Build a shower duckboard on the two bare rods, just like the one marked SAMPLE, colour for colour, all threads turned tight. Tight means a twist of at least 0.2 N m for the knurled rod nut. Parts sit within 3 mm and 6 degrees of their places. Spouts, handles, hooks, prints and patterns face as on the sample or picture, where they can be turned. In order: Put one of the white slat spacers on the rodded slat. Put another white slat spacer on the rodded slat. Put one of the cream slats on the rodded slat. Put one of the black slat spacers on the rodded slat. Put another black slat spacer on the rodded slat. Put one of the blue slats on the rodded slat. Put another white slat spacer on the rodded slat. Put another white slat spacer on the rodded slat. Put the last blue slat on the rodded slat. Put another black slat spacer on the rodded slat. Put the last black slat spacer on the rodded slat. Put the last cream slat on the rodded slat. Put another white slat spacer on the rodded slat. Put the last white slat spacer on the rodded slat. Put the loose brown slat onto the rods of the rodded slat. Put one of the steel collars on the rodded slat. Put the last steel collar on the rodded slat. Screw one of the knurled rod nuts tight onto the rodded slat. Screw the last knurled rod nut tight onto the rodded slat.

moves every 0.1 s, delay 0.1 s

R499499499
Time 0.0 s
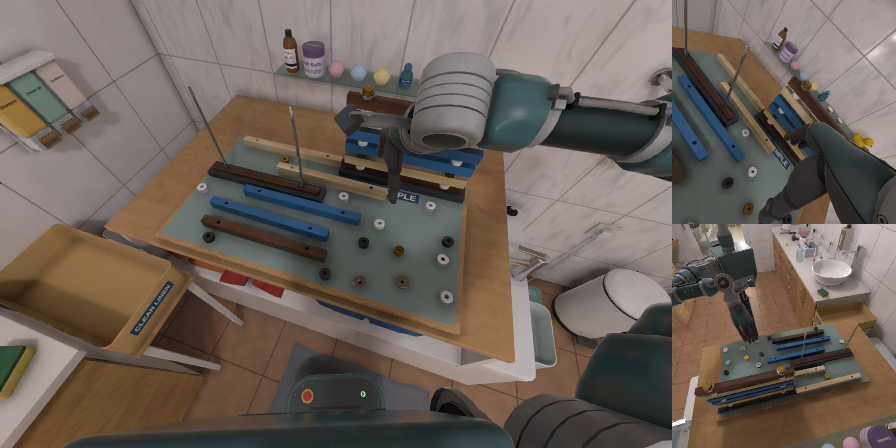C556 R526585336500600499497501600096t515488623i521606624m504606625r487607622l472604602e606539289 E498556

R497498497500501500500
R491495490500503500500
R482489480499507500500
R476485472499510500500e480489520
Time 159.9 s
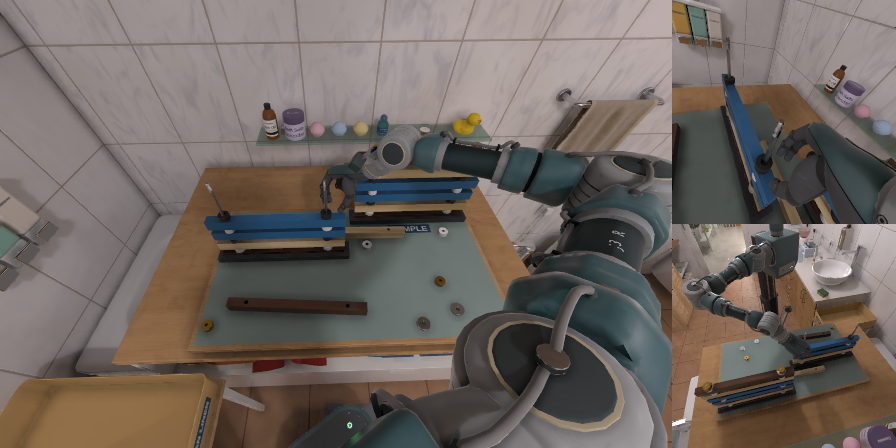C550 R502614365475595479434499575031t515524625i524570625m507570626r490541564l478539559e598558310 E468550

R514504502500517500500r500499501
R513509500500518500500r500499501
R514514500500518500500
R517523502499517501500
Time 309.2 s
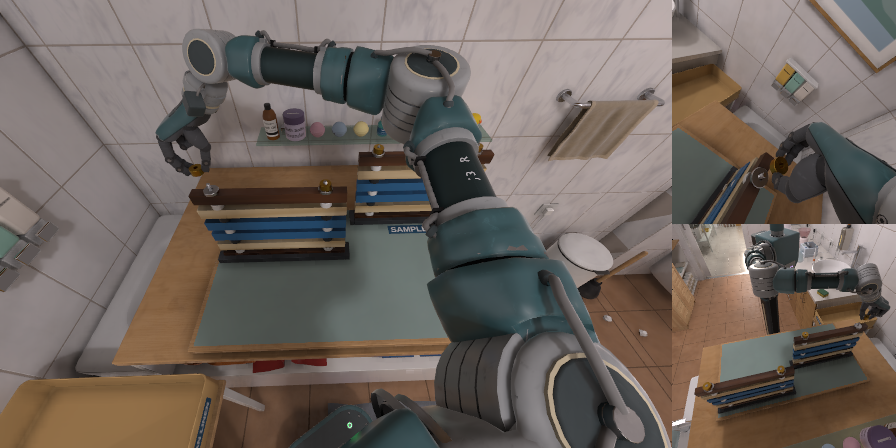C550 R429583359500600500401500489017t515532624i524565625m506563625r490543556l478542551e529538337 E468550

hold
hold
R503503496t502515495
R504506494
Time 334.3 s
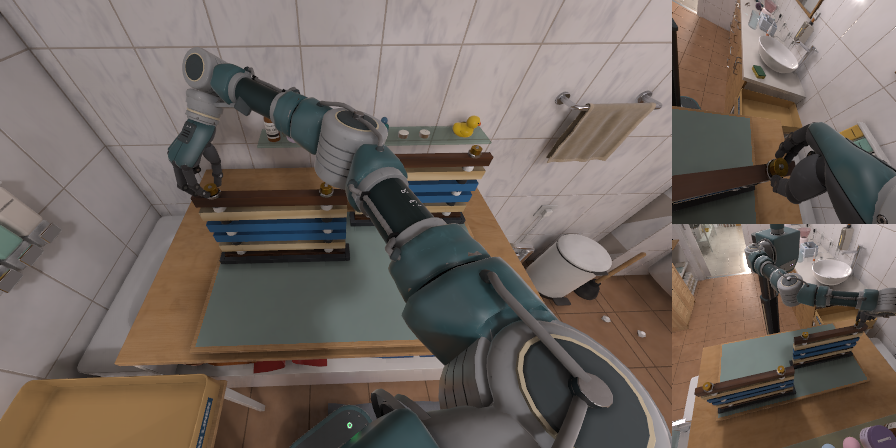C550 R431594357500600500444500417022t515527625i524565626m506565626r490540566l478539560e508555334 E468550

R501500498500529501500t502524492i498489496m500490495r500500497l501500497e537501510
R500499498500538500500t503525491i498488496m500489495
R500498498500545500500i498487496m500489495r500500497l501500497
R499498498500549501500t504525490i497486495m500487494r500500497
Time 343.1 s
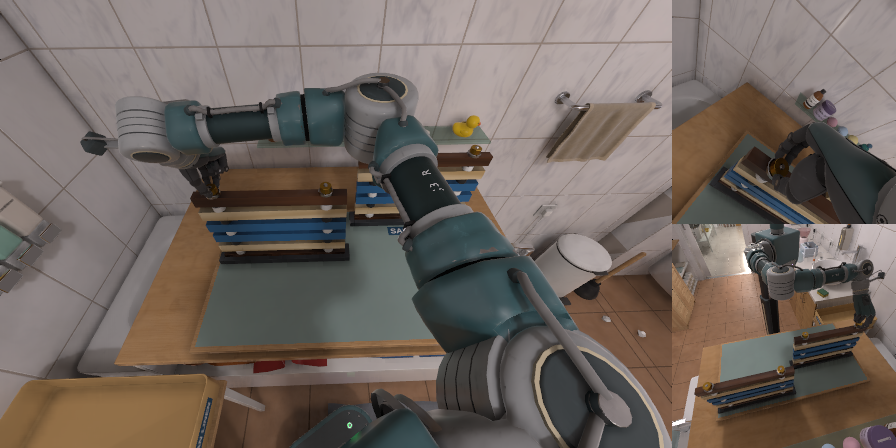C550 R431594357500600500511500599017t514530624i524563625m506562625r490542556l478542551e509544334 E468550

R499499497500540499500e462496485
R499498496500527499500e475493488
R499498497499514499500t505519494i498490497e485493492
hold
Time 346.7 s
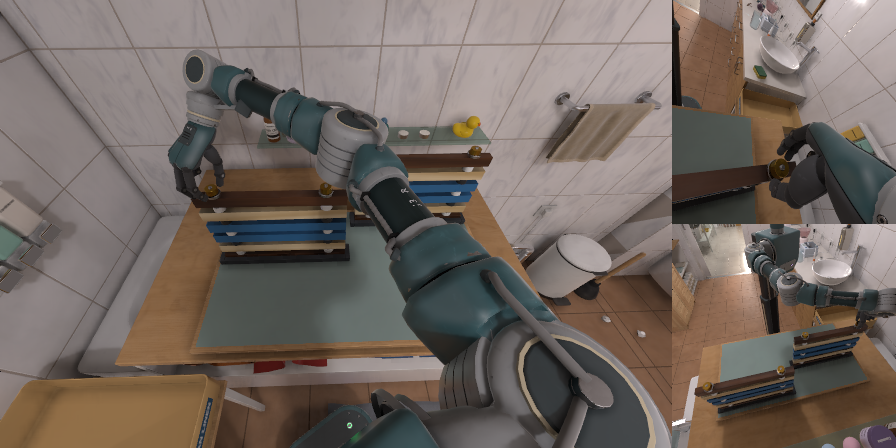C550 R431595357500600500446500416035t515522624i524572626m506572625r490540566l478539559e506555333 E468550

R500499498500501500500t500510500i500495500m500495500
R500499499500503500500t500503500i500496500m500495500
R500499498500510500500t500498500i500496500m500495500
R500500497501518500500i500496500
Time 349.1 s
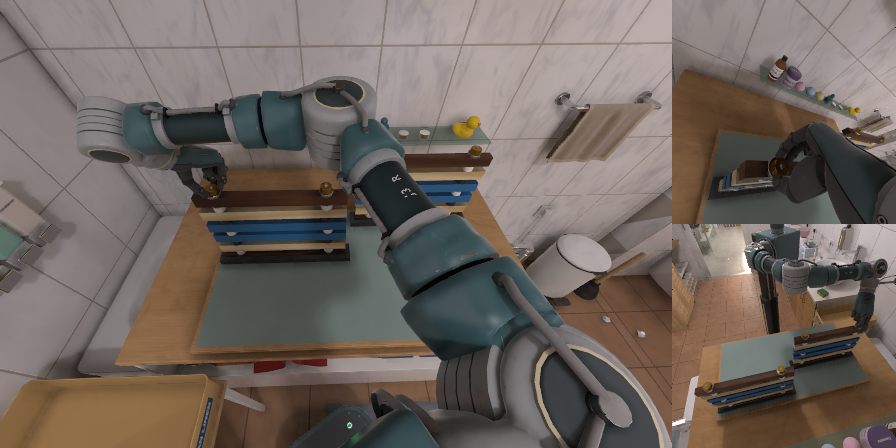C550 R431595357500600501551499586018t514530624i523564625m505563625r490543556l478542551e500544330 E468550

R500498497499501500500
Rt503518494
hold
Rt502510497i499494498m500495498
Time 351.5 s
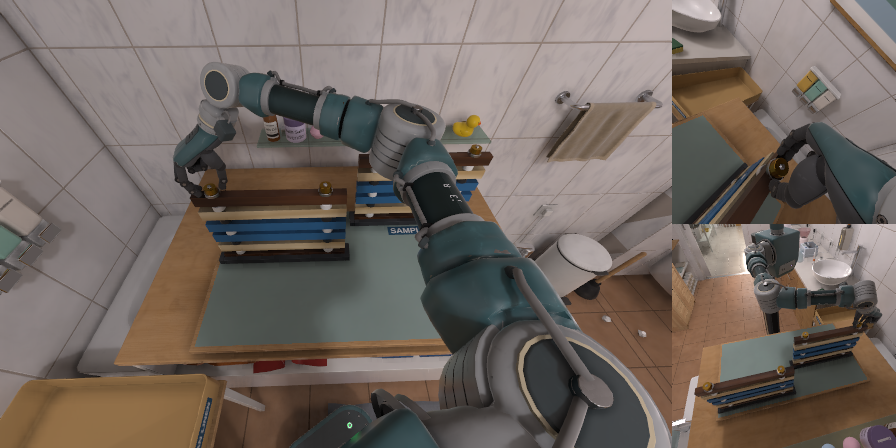C550 R431594357500600500412500453035t515522624i524572626m506572625r490540566l479539559e523556337 E468550

R499499498501456500500
R500499497500465500500
R501499498500479499500
R501499498501491500500
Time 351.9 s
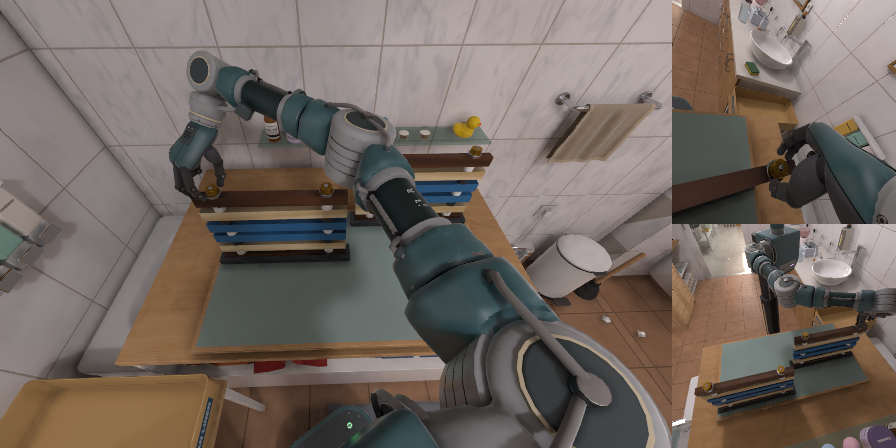C550 R431595357499600499445499416035t515522624i524572626m506572625r490540566l479539559e507555334 E468550

hold
hold
hold
hold
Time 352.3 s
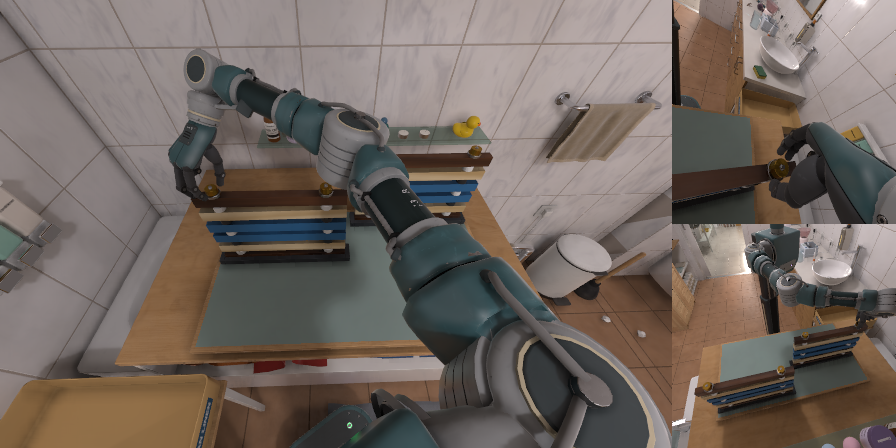C550 R431595357499600500446499416035t515522624i524572626m506572625r490540566l479539559e506555333 E468550

Rt500504500i500495500m500496500
R500500498500501499500t500510500i500494500m500491500
Rt500507500i500494499m500491500
R500499498500503500500t500501500i500494500m500496500
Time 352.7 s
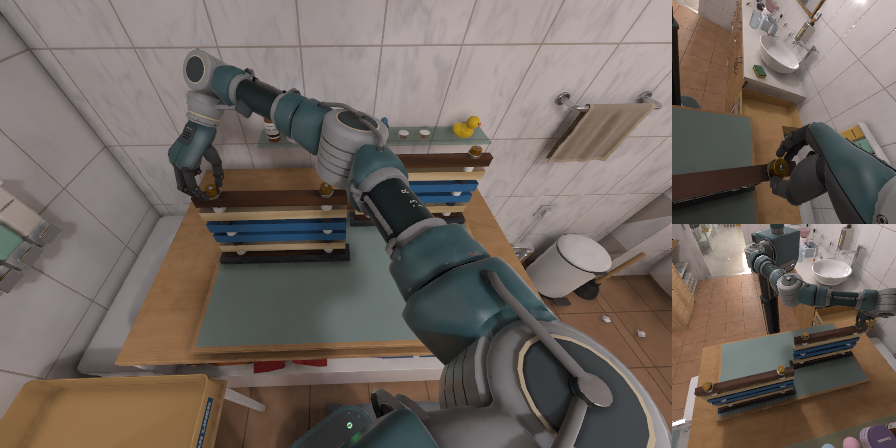C550 R431595357500600500446500416022t515528625i524566625m506565625r490540566l479539559e506555333 E468550

R499499498500509500500t500503499i500498499
R500500498500518500500t501516495i499494498m500495497r500501498l500501499e521501507
R501500498501529500500t502523493i499491497m500492496r500500497l501500497
R501499498501538501500t503523492i498489497m499491496r500500497l501501497
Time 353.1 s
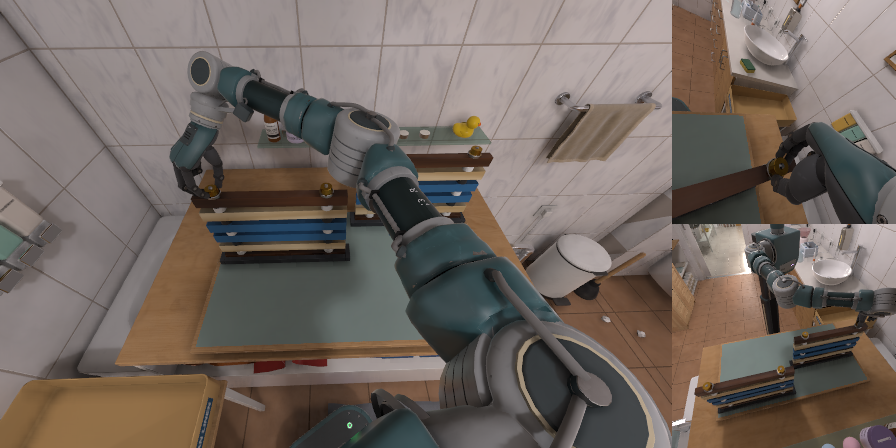C550 R431595357501600500427501431019t514530624i524564625m506563624r490540564l479539558e515556336 E468550

R500498497500545501500t504526490i498487496m499489495r500500497
R499498497500548501500t504530488i497485495m499486494r500500497l501500498e541492505
R499498497500548501500t505530487i498484494r500500497l500500498
R499498497500546501500r500500497l500500498
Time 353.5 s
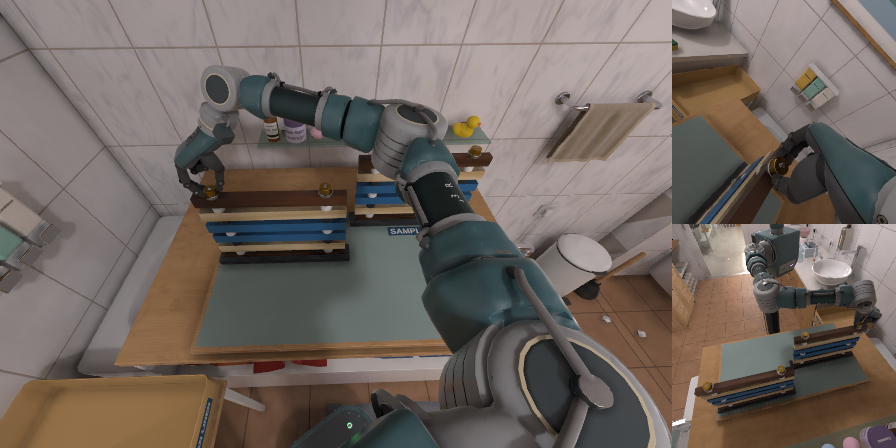C550 R431595357501600501401501489017t514531624i524564625m505562624r490540561l479539555e531553338 E468550

R499498497500545501500r500500497l500500498
R499498497500545501500t504527489i497485495m500489495l500501498
R498498498500546501500t504525490i497487495m501491496r499501498l500501498
R498499498499548500500t504523492i497488496
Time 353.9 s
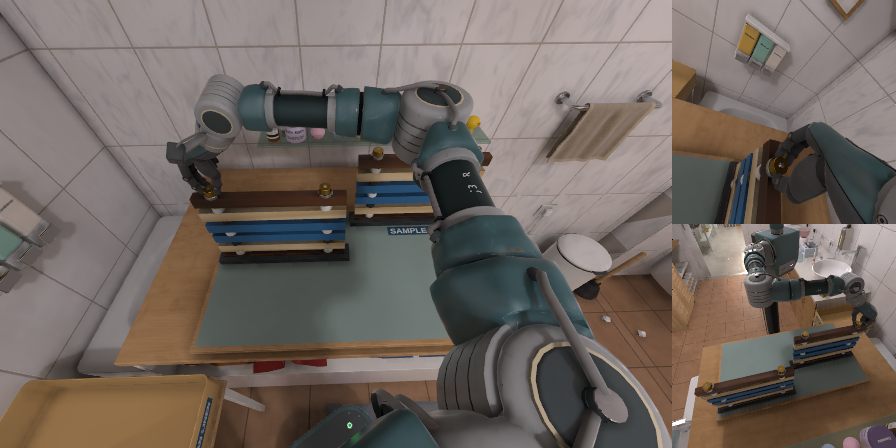C550 R431595356500600500413500550017t514531624i524564625m505562624r490540558l479540552e534546338 E468550

R498499498499550500500t504521493i498489496m500493497l500501499
R497499498500553500500t504520493i498490497m500493497r500501499
R498499499500554500500l500501499e456491494
R498498499500555499500r500501499
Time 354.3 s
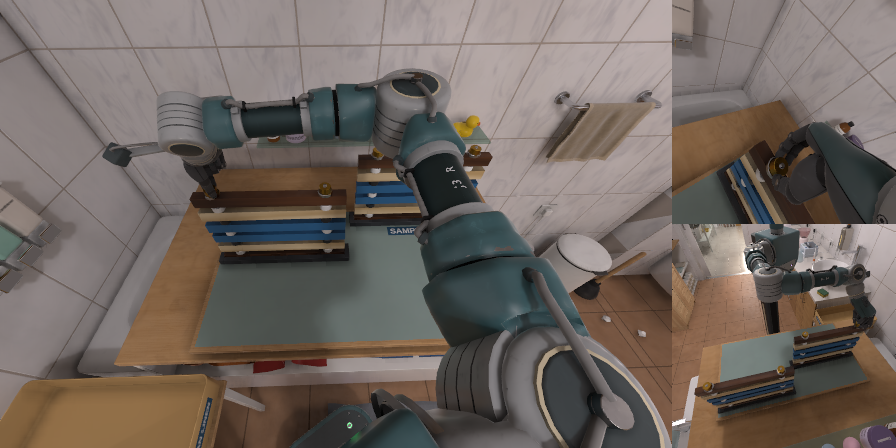C550 R431595357499600500468500595018t514530624i524564625m506563624r490542557l478541551e522543337 E468550

R498498498500555499500t505522492i498489496m500491496r500502499
R498498497500555499500t505523492i498488496m500490496
R498498497500553500500e450502483
R499498497499544499500t506524491m500489495e460497483
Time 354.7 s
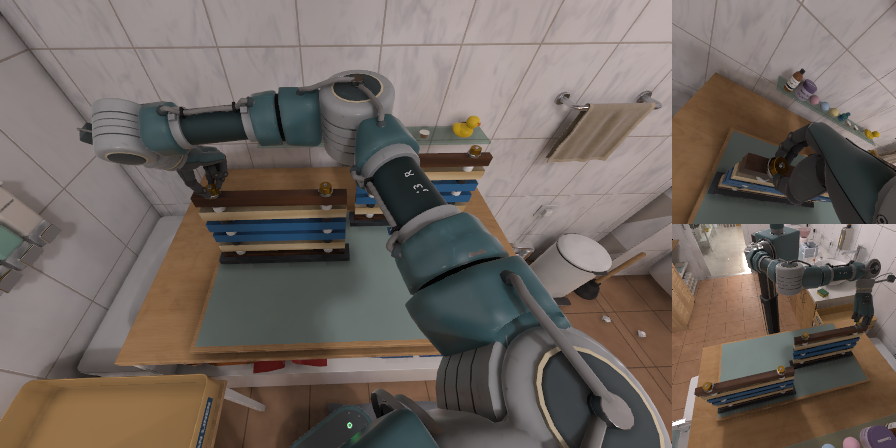C550 R431595357500600500541500591018t513531624i525564625m506564624r490543556l478542551e503543332 E468550

R499498496499533499500e468491484
R499498497500519499500e481493489
R499498497500508500500
hold
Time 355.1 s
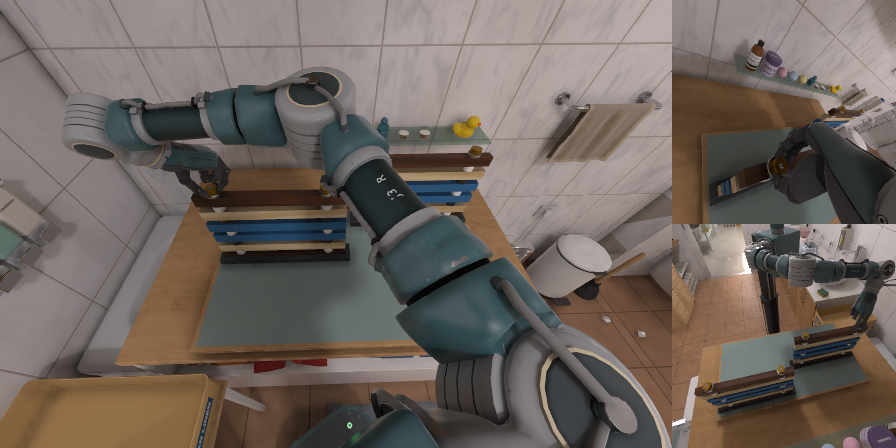C550 R431595357500600501567499574018t514531624i525564625m506564624r490543556l478542551e496541328 E468550

Rt506523492i497487496m499489496
Rt504517495i497490497m500492497
Rt501506498i499496499m500497499
R499498498500498500500t500499500i501500500m501500500
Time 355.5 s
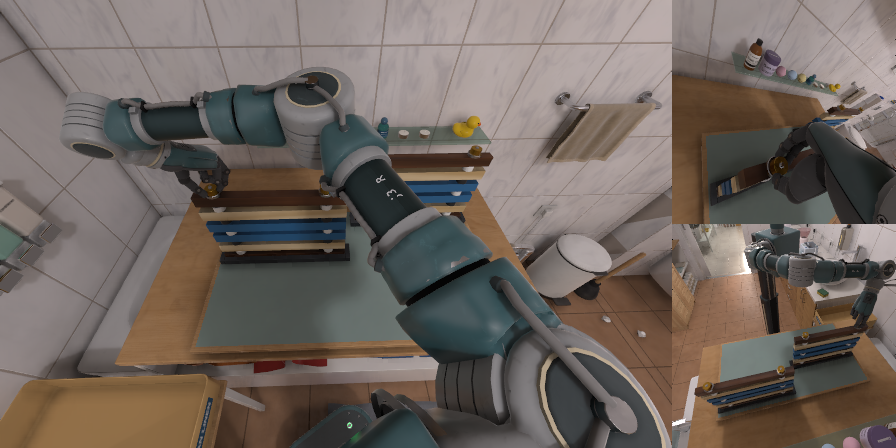C550 R431595357500600500567500574019t514530624i524565625m506564624r490543556l478542551e495541327 E468550

R499498498500494500500t500499500i501501500m500501500
R500498498499487499500t500498500i500502500m500502500
R500499498499475499500t500498500i500502500
R500500499500464500500t500494500i500505500m500505500r500499501l500499501
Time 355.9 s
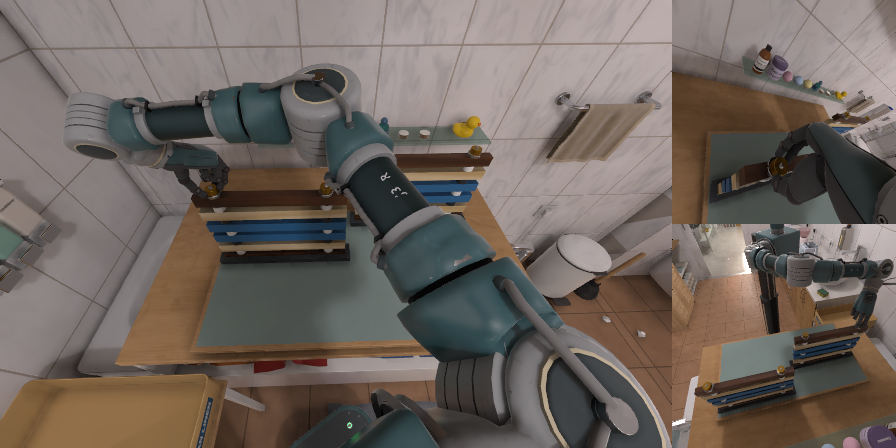C550 R431595357501600500552500585024t514528624i525567625m506567625r490543556l478542551e500539330 E468550

R501500499500454500500i499505500m500506500r500499502e540493514
R501500499500449500500t501496500i499503500m500506500r500498506l501498505
R501499498500446500500i499501500m500501500r500499504l501499504
R500499498500445500500r500499506l501498504e546504510
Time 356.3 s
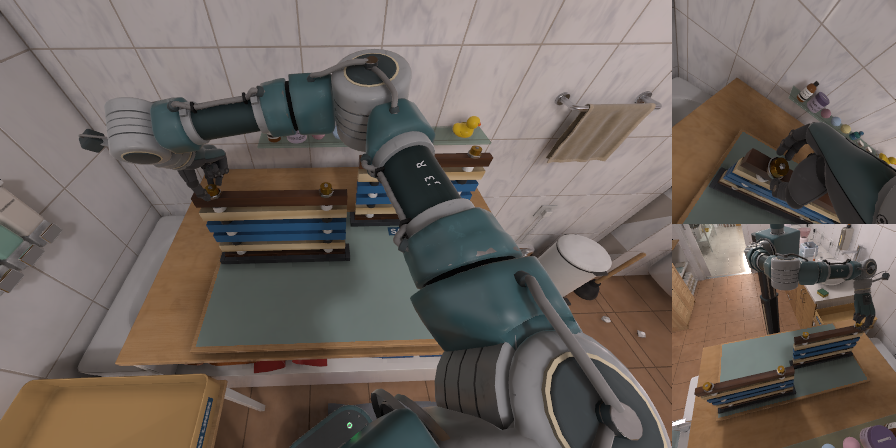C550 R431595357501600500486500599034t515523624i524571625m506573625r490541561l479540555e517538335 E468550

R500500499501445500500r500499505l500499504
R500500499501446500500r500499503l500500504
R500500499500450500500r500500502l500500502
R500499499500454501500e521512502
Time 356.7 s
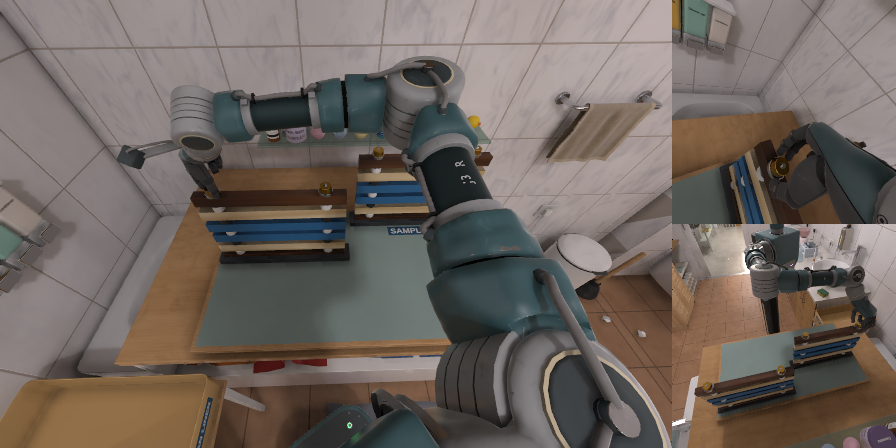C550 R431595357501600501422500562034t515522624i524571625m506572625r490540565l478539559e532542338 E468550

R499500499499456501500
R499499499500457500500
R499500499500457500500
R499500499500454500500e481534502
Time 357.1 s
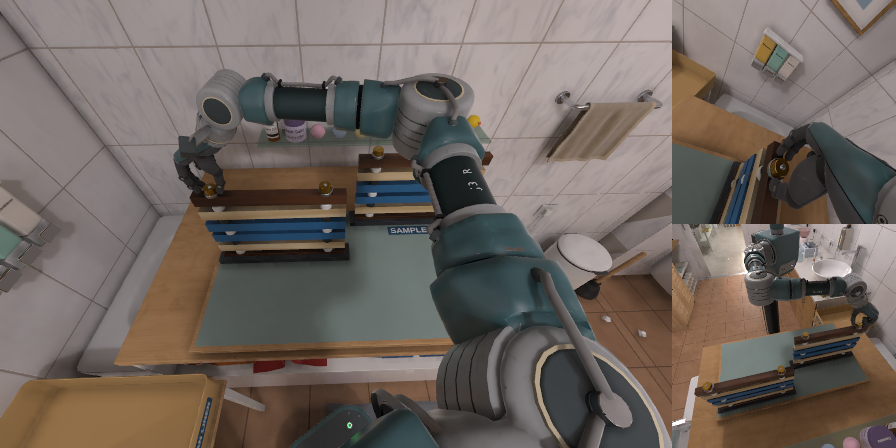C550 R430594357500600500400500506034t515522624i524571625m506572625r490540566l478539559e534548338 E468550

R500501499500451500500
R500502498500448499500
R499500498501447499500
R499499497500453500500
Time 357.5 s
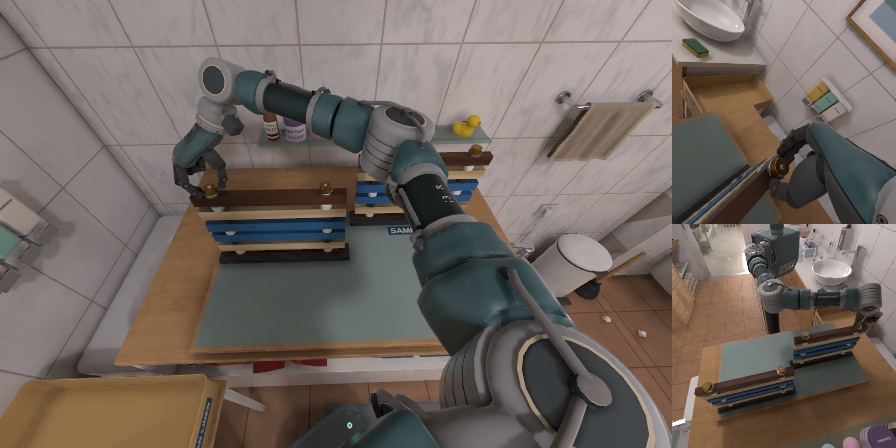C550 R430594357500600500421500439034t515522624i524571625m506572625r490540566l478539559e518556336 E468550

R500499497500464500500
R501499498501479500500
R501499498501491499500
hold
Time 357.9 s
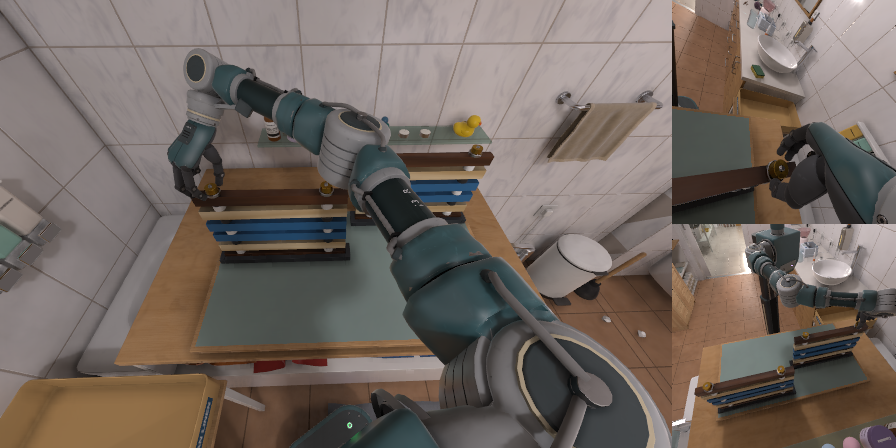C550 R431594357499600500446499416034t515522624i524571625m506572625r490540566l478539559e507555333 E468550

hold
hold
hold
Rt500503501i500495500m500496501
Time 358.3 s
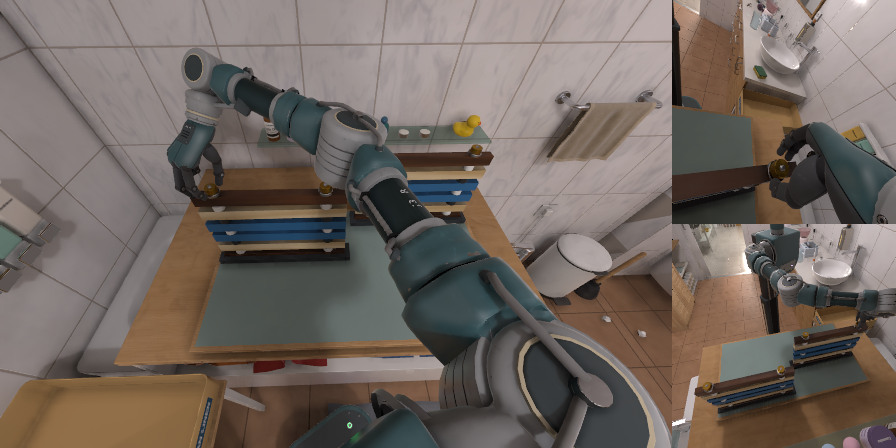C550 R431594357500600500446500416034t515522624i524571625m506572625r490540566l478539559e506555333 E468550

R500499499t500509501i500490500m500491501
R500499499500501500500t500503500i500498500m500499500
R500500498500503500500t501517496i499492498m500492497r500500498l501501499
R500500497500510500500t503529489i498487495m500487494r500500497l501501497
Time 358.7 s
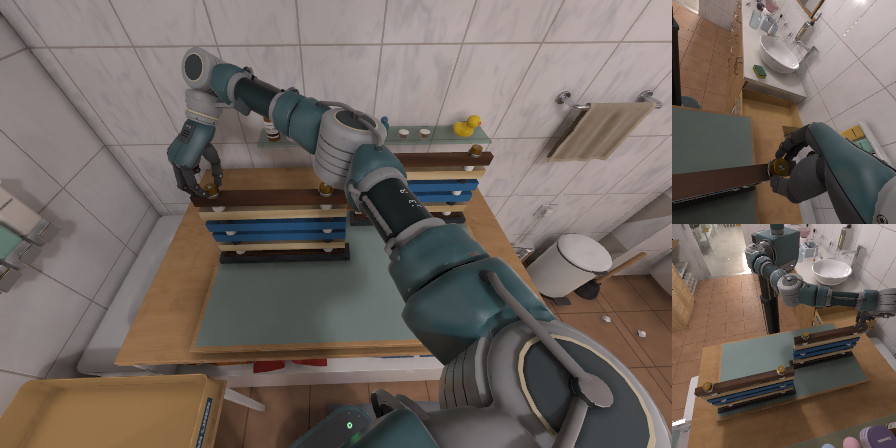C550 R431594357500600500445500417021t515529624i524565625m506566625r490540565l479539559e506555333 E468550

R500499497501518501500t504537483i497481493m499482492e524502508
R500499498501529501500m499485493r500500497l500500498
R500499498500537501500t505536483i497479493m499483493r500500497l500500498
R500499498500545501500t504529487i498483494m500487494l500500498e543499508
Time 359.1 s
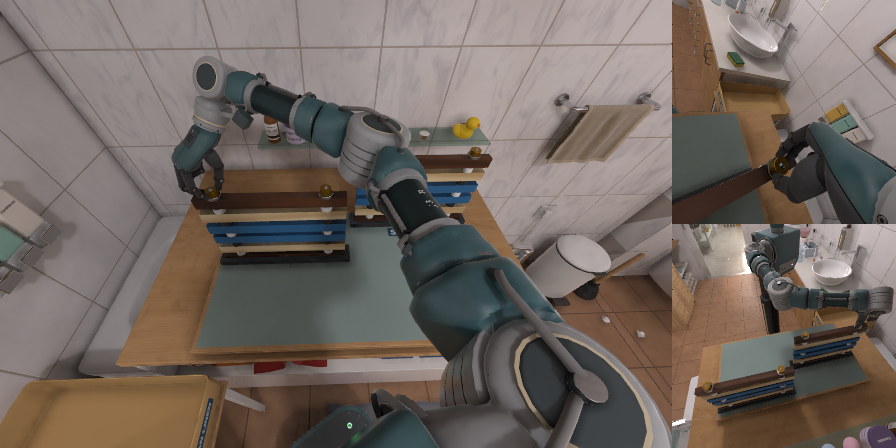C550 R431596357500600500418500442017t514532624i524564625m505563624r490540561l479540556e520558337 E468550

R499498497500549500500t504525490i498485495m500489495r500500497l501501498
R499498497500549501500i497486495l500501498
R499498497500547501500t506527489i497485495m500488495r500501497l500501498
R499498497500546501500t506523492i497488496m500490496l500500498e512482500
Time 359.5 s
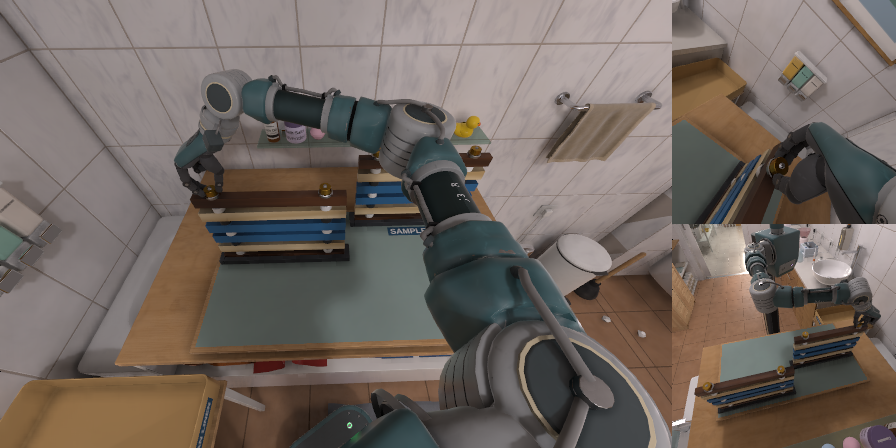C550 R431595357500600501400500506017t513531624i524563625m506563624r490541558l479541553e533553338 E468550

R499499497499545501500t506525490i497486495m500489495l500501498
R499499498499545501500t507528489i497485495m499488495r499501499
R499499498500548500500t507529488m499487494
R498499499500552499500r499501499
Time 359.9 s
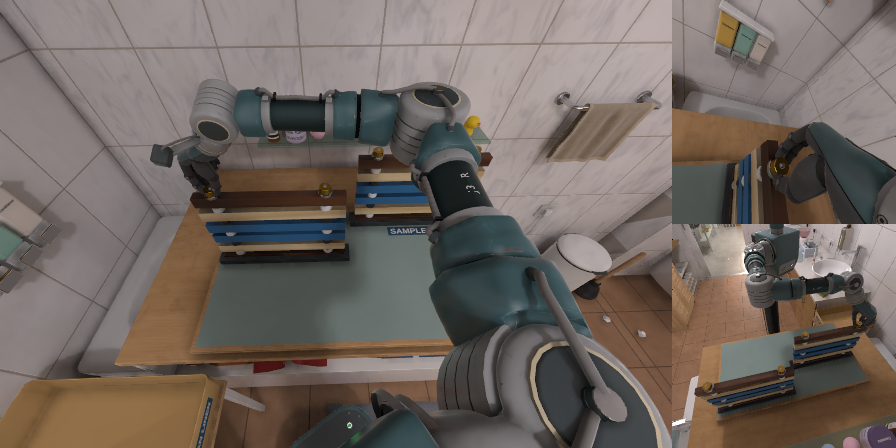C550 R431595356500600500423500564017t513531624i524563625m506564625r490542557l478542551e532547338 E468550

R498499499500555499500r500501499
R499499499500557500500
R501498499500550500500e457494492
R501498499500539499500t510527489i498488495m499484493
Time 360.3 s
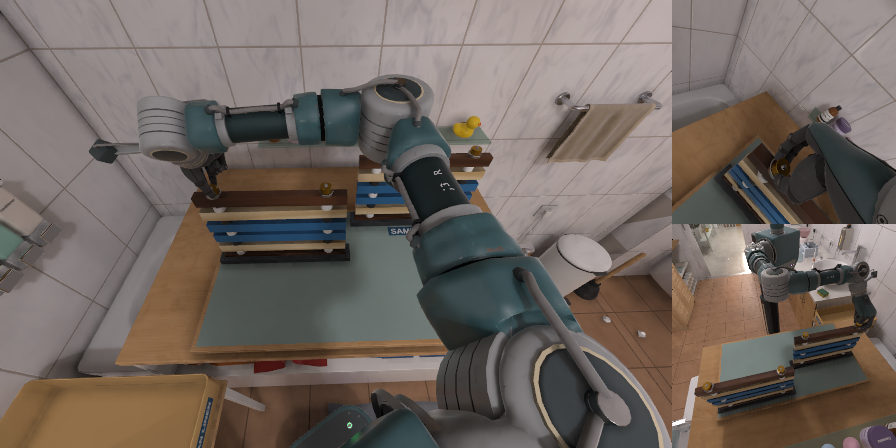C550 R431595357499600500486500599016t510532623i524561625m506565625r490543556l478542551e518544336 E468550

R502498499500524499500
R502498498t513526489
R502498498500503500500
Rt514526489
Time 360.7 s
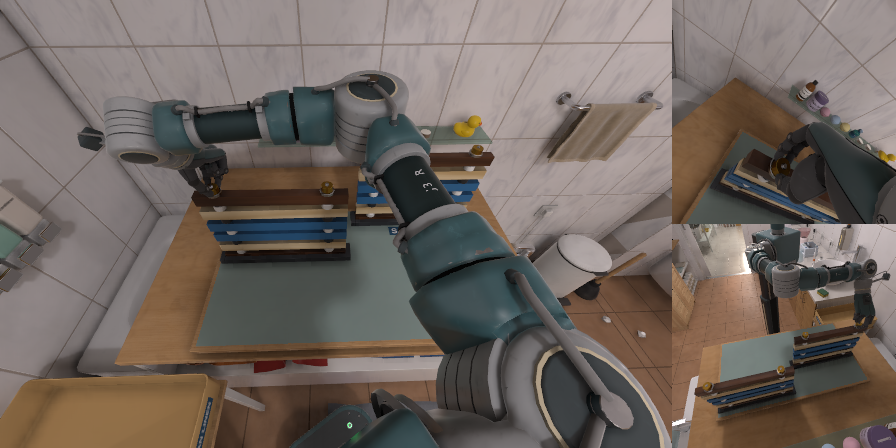C550 R431595357500600500507500600015t511533623i525561625m505565625r490543556l478542551e513543335 E468550

Rt512524491i497489496m500486494
R500498499t505511497i498495498m500493498
R499498499500500499500t499500500i499500500m500501500
R499499499500496499500t499499500i500501500
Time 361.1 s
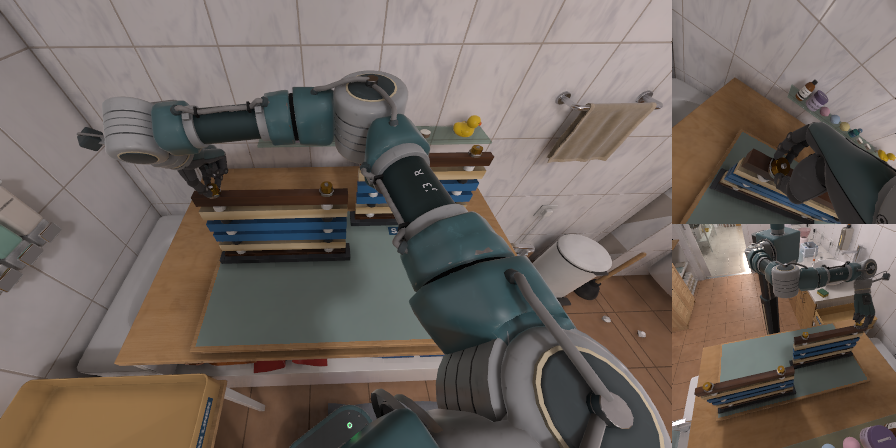C550 R431595357500600500507500600017t511531623i526562625m505566625r490543556l478542551e512543335 E468550

R500499498500490500500t500499500i500501500m500502500
R500499498500488500500t500499500i500502500m500502500
R500499499500489500500t500497500i500503500m500504500
R499500498500485500500t502492500i500508500m501506500r500500503l500499504
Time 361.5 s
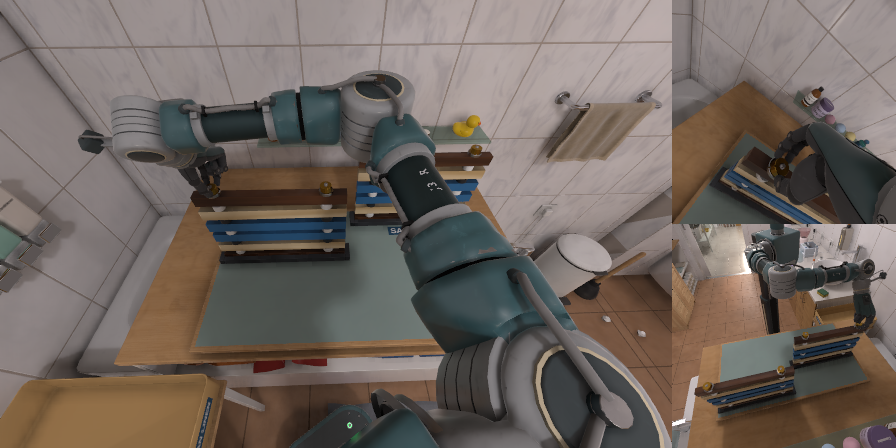C550 R430594357500600500493500600023t511529624i526565625m505569625r490543556l478542551e515544336 E468550

R499500498500479500500t503492500i498507500m501503500r500499504l500499503
R500500498500482500500t503495501r500498507l501498506
R500500498500491500500r500499504l500499503
Rr500501503l500500503
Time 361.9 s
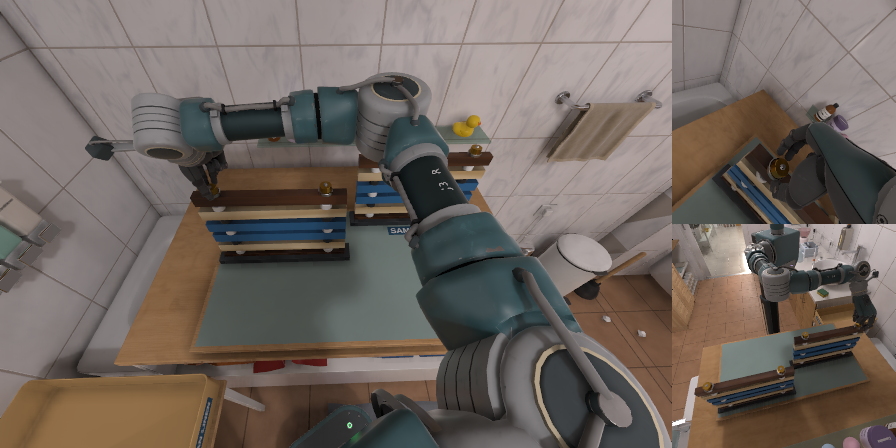C550 R430595357500600500472500596035t514521624i524572625m506572625r490541563l478540557e520545337 E468550

Rt501500500r500500502l500500502
Rt501502500m500499500r500499503l501499503
Rt501506500i500496500m500495500
R501499499
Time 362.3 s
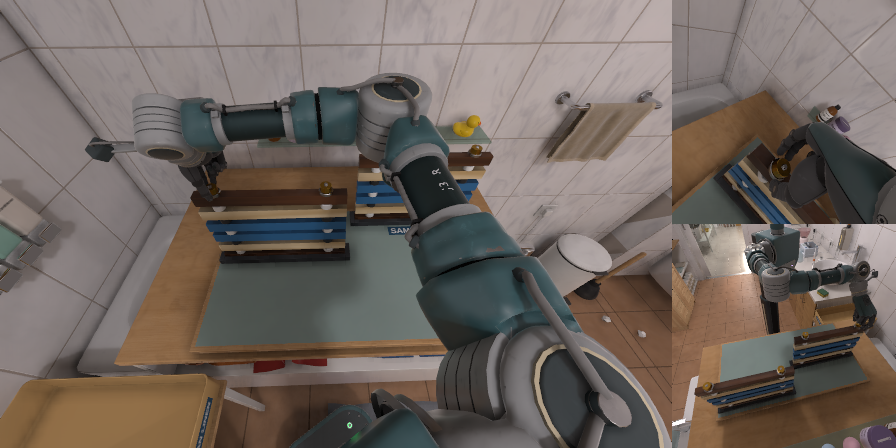C550 R430595357500600500471500596032t515524624i524571625m506570625r490540566l479539560e521545337 E468550

Rt500505500i500496500m500495500
Rt500504500i500496500m500495500
Rt500504500i500496500m500495500
Rt500504500i500496501m501500500
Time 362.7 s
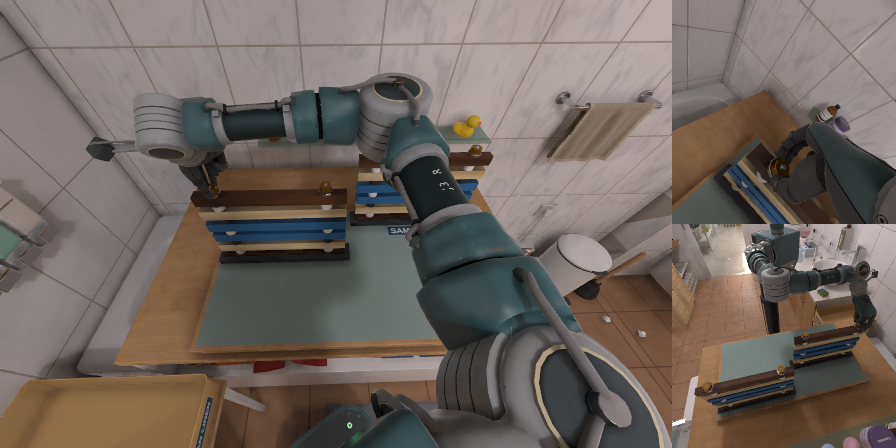C550 R430595357500600500472500596021t515529625i524565625m506565626r490540566l479539560e521545337 E468550

Rt500499500i500496501
Ri500495500
Rt500505499i500497499m500497499
Rt502521493i498491496m499490496r500500498l500501498
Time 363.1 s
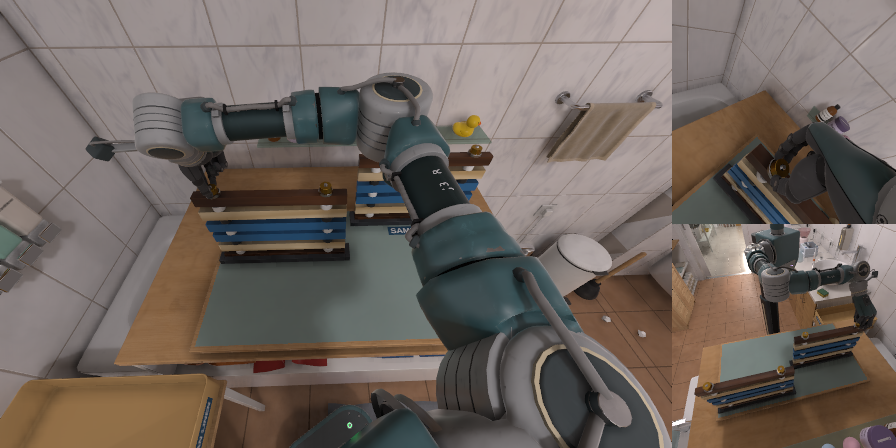C550 R430595357500600500472500596020t515528625i524562626m507566626r490540566l479539560e521545337 E468550

Rt503531488i497486494m499485494r500500497l501500497
Rm499485494r500500497l501500497
R500499498500514500500i498485495r500500497l501500497e487495497
R500499498500534500500t503529488m499485493r500500497
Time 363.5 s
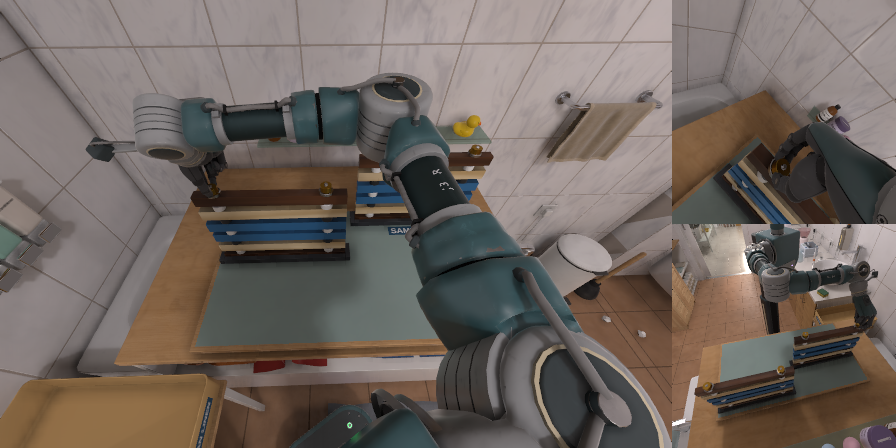C550 R430595357500600500477500597016t515532624i524561625m507565625r490540562l479539556e519544336 E468550

R500500498500548500500t504532486i497484494m499483492r500500497l500500498
R500500498500552500500t508536483i496484493m498480490r500500497l500500498
R502499498500538500500t512538481m498477489l500501498
R502499498500518499500t516537482r500501498l500501498
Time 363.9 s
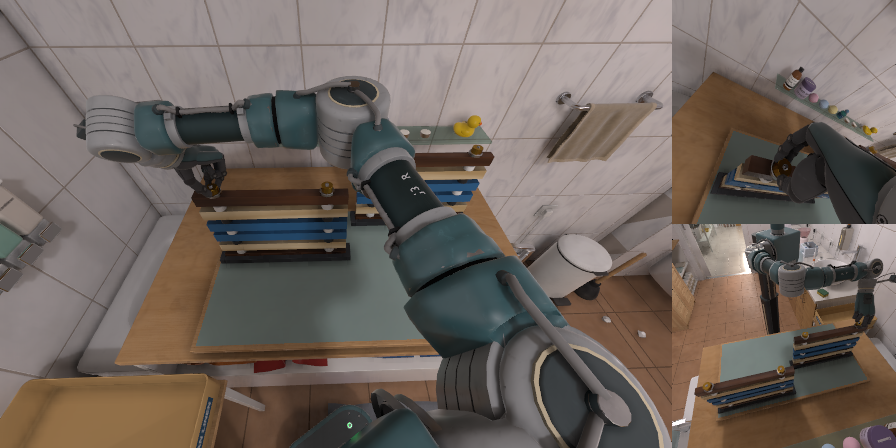C550 R430595357500600500539500592013t504533623i523557624m505566625r490540559l479539553e505545332 E468550

Rt519537482r500501498l500501498
R504499499500501500500t520537482
R503499499500501500500
R503499499t518534485i497488495m501480491r499501499l500501499
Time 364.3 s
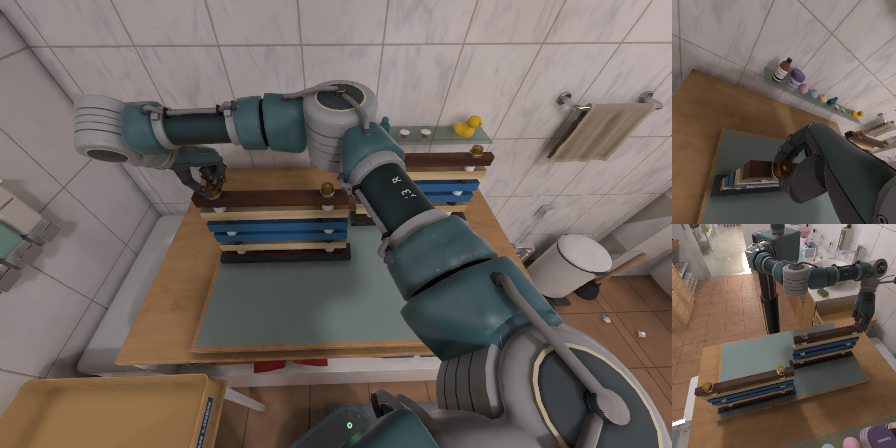C550 R430595356500600500542500591013t504533623i523557624m504566625r490541557l479540552e503545331 E468550

Rt510516496i499495498m501490497r500501500
R503498500500499500500t499500500i500501500m499500500r500500501l500500501
R502498500500495500500t500499500m499501500r500499501l500499501e503496501
R502498500500490500500t500499500i499502500m499502500
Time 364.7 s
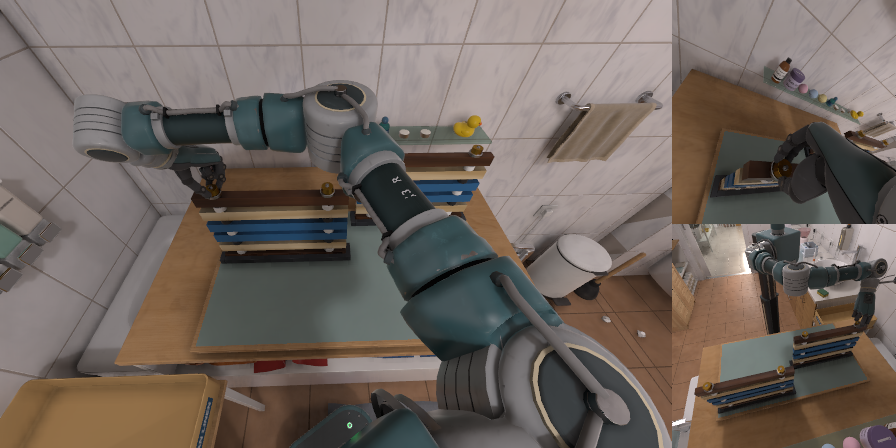C550 R430595357500600500540500592017t503530623i524558624m505567625r490541557l478541552e504545332 E468550

R502499499500479500500t501499500i499502500m500502500
R502500499500467500500t501498499i500503500m499504500
R502499499500462500500t506490500i500511500m500508500r500500503l501499503
R501499499500464500500t509491501i500513501m501505500r500500504e530498508
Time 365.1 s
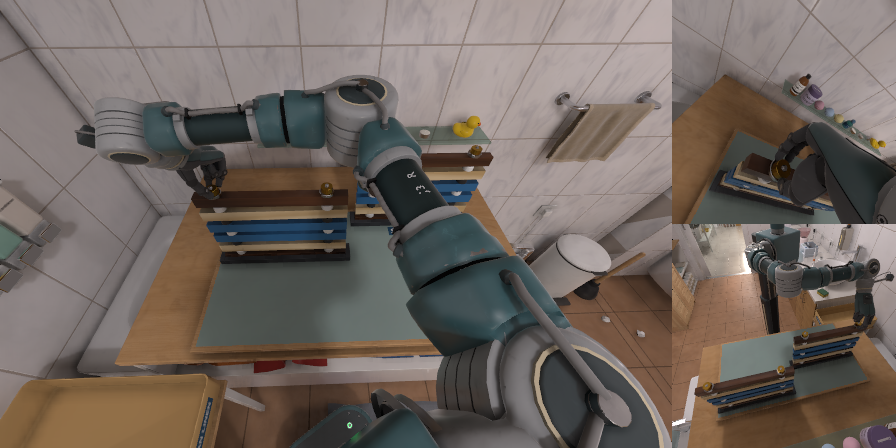C550 R431595357500600500504500600027t506526623i524564624m504572625r490541558l478540553e513545335 E468550

R499499498500467500500t508495501i499512500m502502500
R498499497501468500500i500503501m501498500r500500502l500500502
R499500497501469500500t502501501r500500502
R500500498500471500500i500497500r500500502l500500502
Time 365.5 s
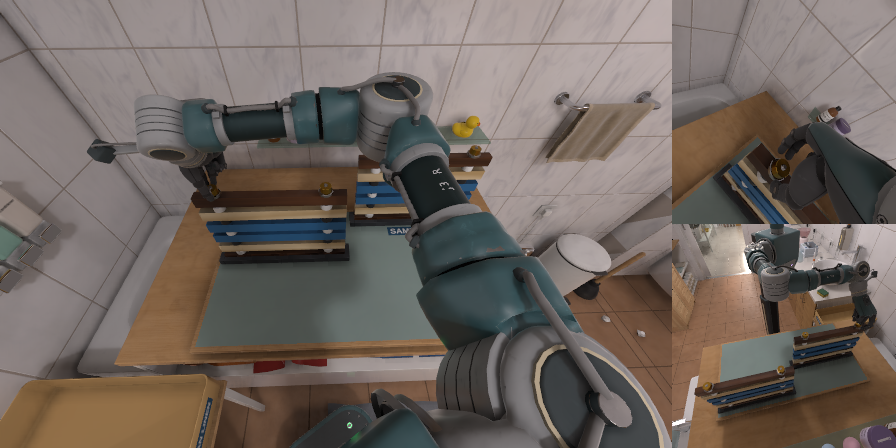C550 R430595357501600501459500591037t514521624i524574626m506573625r490540562l478539556e523545337 E468550

R500499498500479501500t501501500i500498500r500500502
Rr500500502l500500502
Rt501500500r500500502
R499500498500500500500r500500502l501500502
